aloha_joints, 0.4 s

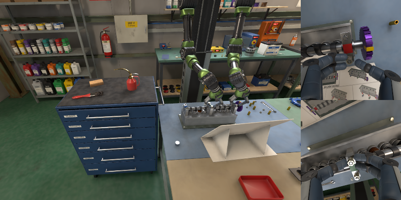R joints -10 11 71 38 -70 104, 536 -82 157, -1 -2 -100, -23 -97 2, 15, tips 0 -16 129, 12 15 130, -12 16 131. L joints -22 17 64 -39 -89 -78, 537 108 158, -1 -1 -100, 24 97 -1, 16, tips 0 17 130, 12 -16 130, -12 -16 131. Torso joints 841. Base. Camera 1364 -581 802, -83 4 -56, 6 100 -2
[-0.388, 0.289, 1.124, -0.680, -1.545, -1.366, 0.13, 0.000, 0.017, 0.130, 0.012, -0.016, 0.130, -0.012, -0.016, 0.131, -0.168, 0.198, 1.248, 0.665, -1.228, 1.811, 0.12, 0.000, -0.016, 0.129, 0.012, 0.015, 0.130, -0.012, 0.016, 0.131, 0.841, 0.000, 0.000, 0.000]

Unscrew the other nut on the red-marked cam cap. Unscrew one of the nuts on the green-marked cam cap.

[-0.375, 0.157, 1.294, -0.657, -1.133, -1.925, 0.03, 0.000, 0.008, 0.130, 0.012, -0.014, 0.131, -0.012, -0.008, 0.131, -0.240, 0.098, 1.368, 0.351, -0.837, 2.577, 0.05, 0.000, -0.016, 0.129, 0.012, 0.006, 0.130, -0.012, 0.007, 0.130, 0.841, 0.000, 0.000, 0.000]
